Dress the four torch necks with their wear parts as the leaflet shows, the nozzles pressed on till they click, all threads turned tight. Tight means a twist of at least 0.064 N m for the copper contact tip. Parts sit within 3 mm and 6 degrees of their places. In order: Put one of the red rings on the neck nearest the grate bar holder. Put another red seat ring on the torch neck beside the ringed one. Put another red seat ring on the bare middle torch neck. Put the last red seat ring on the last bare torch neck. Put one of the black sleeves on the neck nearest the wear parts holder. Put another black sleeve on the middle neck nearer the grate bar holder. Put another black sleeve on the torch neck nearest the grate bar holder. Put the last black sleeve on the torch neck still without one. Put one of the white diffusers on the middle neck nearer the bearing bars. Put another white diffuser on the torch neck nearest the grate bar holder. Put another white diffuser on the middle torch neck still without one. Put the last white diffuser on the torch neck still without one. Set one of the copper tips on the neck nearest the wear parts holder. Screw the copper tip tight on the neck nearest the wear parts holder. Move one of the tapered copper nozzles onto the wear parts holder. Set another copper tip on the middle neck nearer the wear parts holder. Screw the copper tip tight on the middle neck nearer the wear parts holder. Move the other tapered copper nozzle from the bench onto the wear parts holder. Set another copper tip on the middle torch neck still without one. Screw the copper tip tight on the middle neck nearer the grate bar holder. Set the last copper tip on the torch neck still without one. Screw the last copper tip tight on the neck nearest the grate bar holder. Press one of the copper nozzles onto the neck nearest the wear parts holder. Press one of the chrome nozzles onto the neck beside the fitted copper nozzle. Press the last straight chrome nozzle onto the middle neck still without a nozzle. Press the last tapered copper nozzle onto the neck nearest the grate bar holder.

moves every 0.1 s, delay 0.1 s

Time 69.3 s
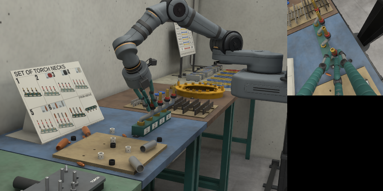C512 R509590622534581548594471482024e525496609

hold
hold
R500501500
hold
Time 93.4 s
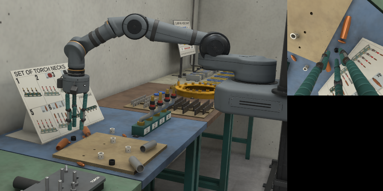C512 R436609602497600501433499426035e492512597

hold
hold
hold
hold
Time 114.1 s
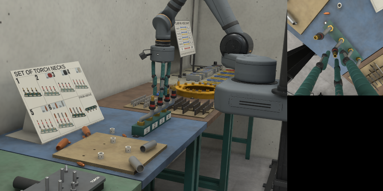C512 R519580644500600500409500542035e556464625

R482481494500510499500
R469493490500512499500
R458504487500514500500
R454513485500516500500
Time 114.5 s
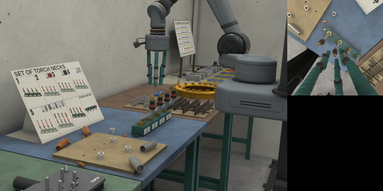C512 R511571642500600500416500555035e554462621

R455519485500517500500
R458526486500516501500
R462531488500516501500
R466536489500517501500e465527499
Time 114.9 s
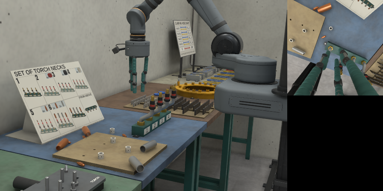C512 R491579636501600500432501574035e536470620

R469539490501516501500
R473540491501516501500
R475540492500515502500
R480535494500513502500
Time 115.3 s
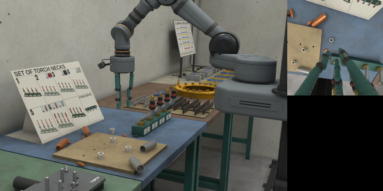C512 R478595631502600500453501588035e520483620

R485528496501510502500
R489518497501507502500
R493511498500504501500
R497505500500502501500
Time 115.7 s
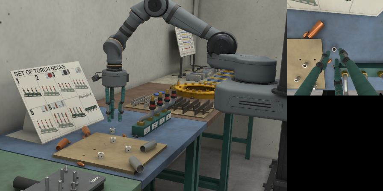C512 R471608629501600500467500594035e511492619

hold
hold
hold
hold
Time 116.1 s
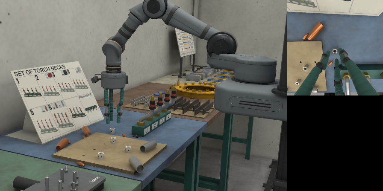C512 R470609629500600500469500595035e510493619

R499507500
R499514500
R499519500
R499521500
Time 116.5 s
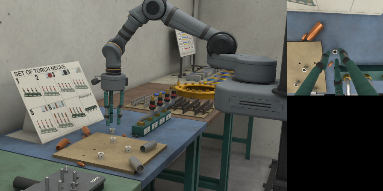C512 R470612629500600500469500595035e509495619

R500517500
R500510499
R500504499
hold
